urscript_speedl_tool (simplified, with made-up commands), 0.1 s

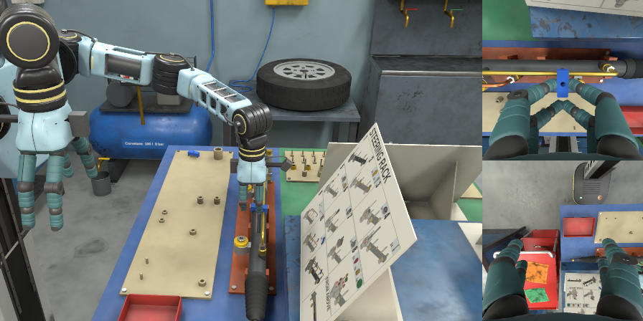R -253 346 548, 0 100 0, 6 0 100, 112, tips 19 -66 131, 19 66 131, -19 66 131, -19 -66 131. L 24 613 911, 0 100 0, -5 0 -100, 10, tips 19 13 130, 19 -13 130, -19 -5 128, -19 6 128. Base. Camera 757, 0 47 88, 100 0 0

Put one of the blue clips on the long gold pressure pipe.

right: speedl(in_tool([0.000, 0.000, 0.000, 0.00, 0.00, 0.00]), a=5)
right: rq_move(0)
right: set_thumb([0.000, 0.000, 0.000])
right: set_index([0.000, 0.000, 0.000])
right: set_middle([0.000, 0.000, 0.000])
right: set_ring([0.000, 0.000, 0.000])
left: speedl(in_tool([0.000, 0.000, 0.000, 0.00, 0.00, 0.00]), a=5)
left: rq_move(255)
left: set_thumb([0.000, 0.000, 0.000])
left: set_index([0.000, 0.000, 0.000])
left: set_middle([0.000, 0.000, 0.000])
left: set_ring([0.000, 0.000, 0.000])
set_base([0.000, 0.000, 0.00])
